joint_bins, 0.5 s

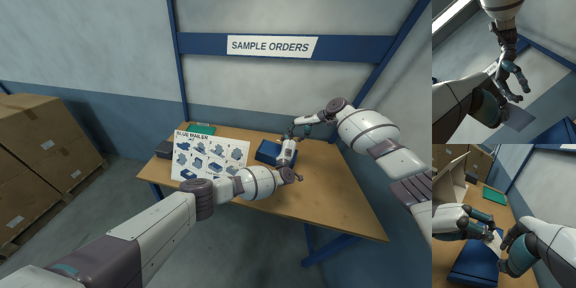R joints 71 44 -47 55 90 -71 -52, 845 -441 197, 0 1 -100, 64 76 1, 24, tips 21 36 153, 30 80 154, 6 80 154. L joints 63 -11 -86 52 -64 -60 109, 818 -371 180, 92 -15 -35, -33 18 -93, 0, tips 21 -48 152, 30 -65 155, 6 -65 152. Torso joints 556. Base. Head 3 40. Camera 130 6 726, 77 4 -64, 5 -100 0

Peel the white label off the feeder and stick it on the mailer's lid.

128 111 126 113 121 137 126 51 128 128 128 128 128 128 128 128 128 123 123 124 111 119 129 143 0 128 128 128 128 128 128 128 128 128 128 128 128 128 128 128
